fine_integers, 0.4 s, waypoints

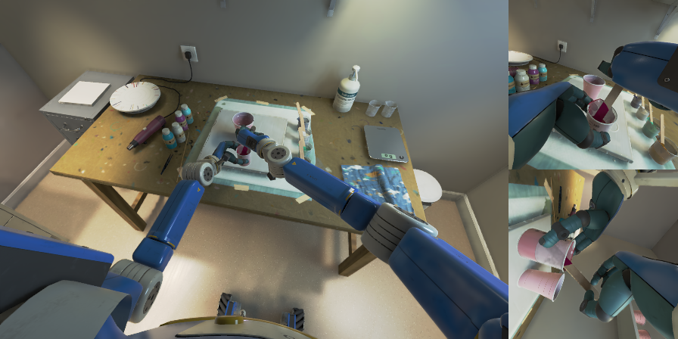R 707 131 228, 92 6 -38, 2 97 22, 6, tips 18 29 107, 19 57 107, 6 44 67. L 656 155 150, 43 -70 -56, -85 -52 0, 47, tips 15 -14 124, 21 -76 125, 4 -76 125. Camera 127 14 789, 59 11 -80, 18 -98 0
70742,13078,22767,1719,19587,2058,627,1819,2884,10713,1933,5651,10733,630,4371,6713,65643,15465,15044,21219,-11970,11226,4701,1545,-1375,12413,2077,-7584,12518,409,-7568,12522

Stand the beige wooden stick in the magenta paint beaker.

70762,13032,22973,1714,19577,2054,331,1736,3020,10612,1993,5215,10482,631,4370,6724,65629,15468,15065,21218,-11971,11231,3245,1636,-2562,12299,2114,-6856,12423,426,-7131,12427
